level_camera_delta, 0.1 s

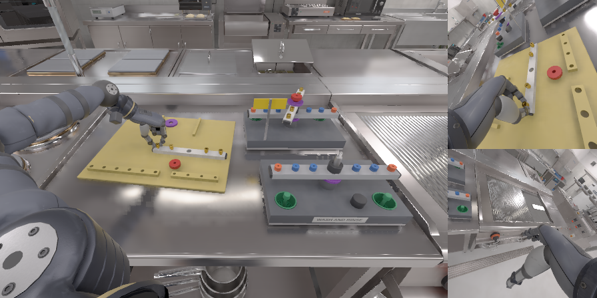R 516 150 3, 0 100 0, 66 0 75, 96, tips 15 -12 123, 21 106 124, 4 106 125, -13 107 122, -28 104 102. L -226 460 590, 0 100 0, -93 0 -37, 1, tips 16 -34 124, 16 -56 125, 6 -45 63, -10 -43 56, -22 -42 51. Base. Head 41 39. Camera 500, 0 63 77, 100 0 0

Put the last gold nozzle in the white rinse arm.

R500500502500500500500 L499508500499500500499t502486495i502512496m500500501r500500500l501501501 B500500500
